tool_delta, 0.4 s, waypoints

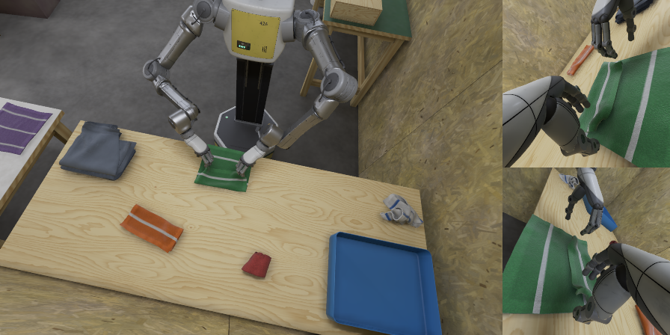R -159 1077 544, 3 98 -20, 78 -14 -61, 59, tips 12 13 134, 25 88 135, 7 89 135, -11 89 131. L 55 1077 499, -7 98 -18, 79 16 60, 59, tips 12 -13 134, 25 -89 136, 7 -89 135, -12 -89 131. Base. Camera 1150, 7 90 42, 100 -8 0

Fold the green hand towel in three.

R550463474486480547501t500500500i500500500m500500499r500500500 L540557473517485476501t500500500m500500500r500500500 B500500500
